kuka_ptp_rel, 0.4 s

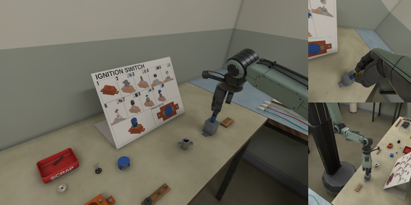R joints 8 8 90 -27 -77 53, 585 -150 127, -3 5 -100, 49 -87 -6, 9, tips 19 42 148, 31 70 150, 8 71 149, -13 51 68. Torso joints 835. Base. Camera 320 458 508, 63 -58 -52, -65 -76 7

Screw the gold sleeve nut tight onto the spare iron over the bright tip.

PTP_REL {A1 -3.53, A2 8.36, A3 -11.73, A4 -6.51, A5 -15.92, A6 32.90}
GRIP(0.0)
